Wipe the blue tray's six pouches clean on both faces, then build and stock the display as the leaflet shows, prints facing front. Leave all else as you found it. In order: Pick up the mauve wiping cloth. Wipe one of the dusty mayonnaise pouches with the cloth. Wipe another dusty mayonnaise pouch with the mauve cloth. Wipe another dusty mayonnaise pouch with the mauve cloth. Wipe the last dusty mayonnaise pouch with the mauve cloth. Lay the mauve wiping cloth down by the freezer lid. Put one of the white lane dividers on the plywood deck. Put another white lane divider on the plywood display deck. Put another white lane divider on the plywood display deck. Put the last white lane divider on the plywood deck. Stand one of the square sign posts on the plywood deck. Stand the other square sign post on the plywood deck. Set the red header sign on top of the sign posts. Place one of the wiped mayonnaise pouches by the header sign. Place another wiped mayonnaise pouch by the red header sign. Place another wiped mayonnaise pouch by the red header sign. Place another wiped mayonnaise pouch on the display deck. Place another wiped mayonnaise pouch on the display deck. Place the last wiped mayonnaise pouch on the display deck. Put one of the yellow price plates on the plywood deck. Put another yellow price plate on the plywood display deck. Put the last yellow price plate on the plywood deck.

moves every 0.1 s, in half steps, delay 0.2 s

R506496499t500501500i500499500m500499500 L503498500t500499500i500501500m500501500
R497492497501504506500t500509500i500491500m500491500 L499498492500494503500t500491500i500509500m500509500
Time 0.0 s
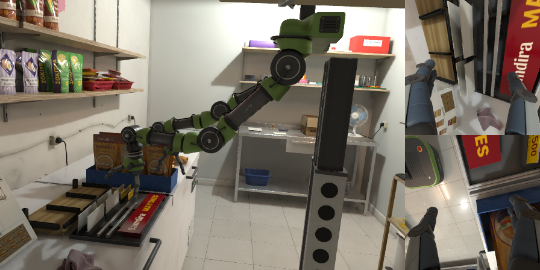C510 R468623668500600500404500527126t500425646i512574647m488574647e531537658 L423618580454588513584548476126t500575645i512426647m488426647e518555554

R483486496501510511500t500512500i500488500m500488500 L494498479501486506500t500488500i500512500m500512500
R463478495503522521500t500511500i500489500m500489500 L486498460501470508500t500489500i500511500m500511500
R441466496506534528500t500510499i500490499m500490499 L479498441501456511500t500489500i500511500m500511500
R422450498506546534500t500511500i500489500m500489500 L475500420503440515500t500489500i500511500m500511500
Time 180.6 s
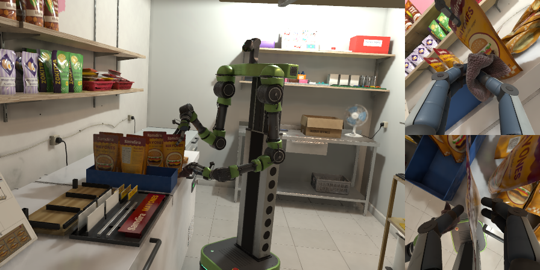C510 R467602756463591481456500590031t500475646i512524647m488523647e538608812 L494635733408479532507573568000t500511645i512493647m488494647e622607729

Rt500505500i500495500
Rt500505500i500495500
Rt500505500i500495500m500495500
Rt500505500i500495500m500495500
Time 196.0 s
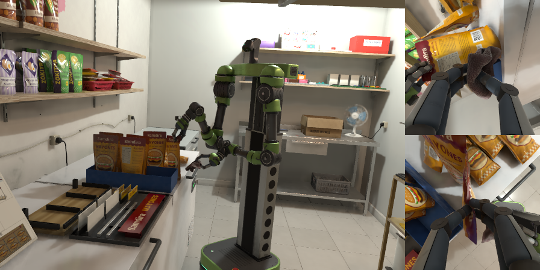C510 R468596752471591530573500569000t500490648i512503645m488504646e532606798 L503632753404514475525586455000t500512645i512493647m488495647e613608714

Rm500486494
hold
hold
hold
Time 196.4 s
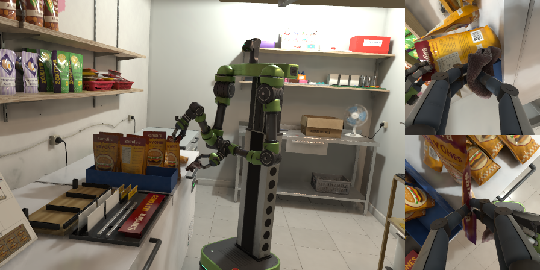C510 R468596752471591530573500569000t500490648i512503645m488502646e532606798 L503632753404514475524586455000t500512645i512493647m488495647e613608714

Rm500489495
hold
Rt500519490i500482491
Rt500517491
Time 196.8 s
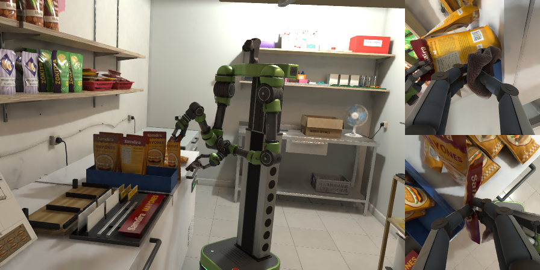C510 R468596752471591530573500569000t500495645i512509649m488503646e532606798 L503632753404514475524586455000t500512645i512493647m488495647e613608714

R502498501
R502494501
R502488501
R502484501
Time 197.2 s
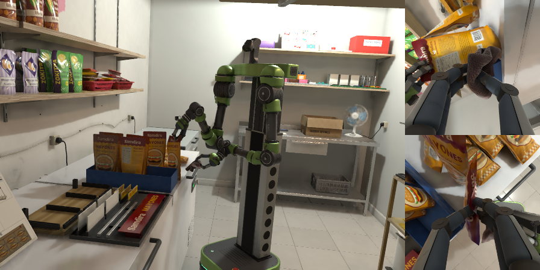C510 R468596752471591530573500569000t500496645i512509649m488504647e532606798 L503632753404514475524586455000t500512645i512493647m488495647e613608714

R502482501
hold
hold
hold
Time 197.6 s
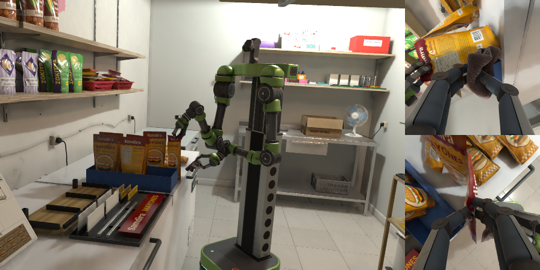C510 R468594752471591531573500569000t500495645i512508648m488504647e531606796 L503632753404514475524586455000t500512645i512493647m488495647e613608714

hold
hold
hold
Rt500521489
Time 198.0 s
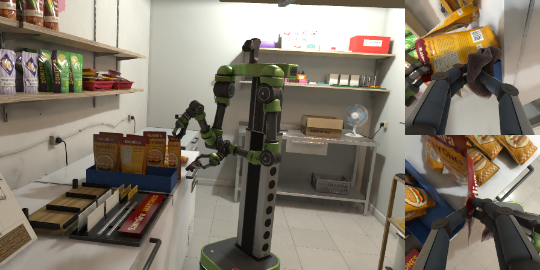C510 R468594752471591531573500569000t500492647i512506647m488503646e531606796 L503632753404514475524586455000t500512645i512493647m488495647e613608714

hold
hold
Ri500488494
hold
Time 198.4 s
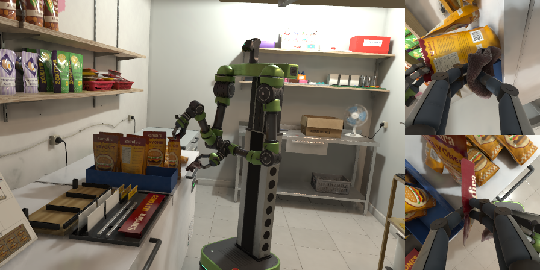C510 R468594752471591531573500569000t500489648i512503646m488500644e531606796 L503632753404514475524586455000t500512645i512493647m488495647e613608714

R503496497 L504500501502500501500
R505496488500498500500 L507504501502502504500
R507494479 L511510499504504508500
R509496474500496500500 L514512499505504509500
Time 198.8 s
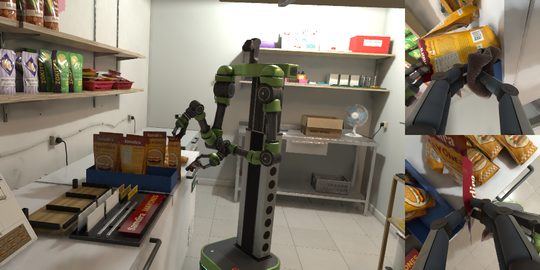C510 R468593752471591530573500569000t500490648i512505646m488503646e530606796 L503632753404514475524586455000t500512645i512493647m488495647e613608714

R509496471500496500500 L515512497505504509500
R507496469500494500500 L515512497505506509500
R506496471 L511510499504506508500
R507496472500494500500 L508506499503504505500
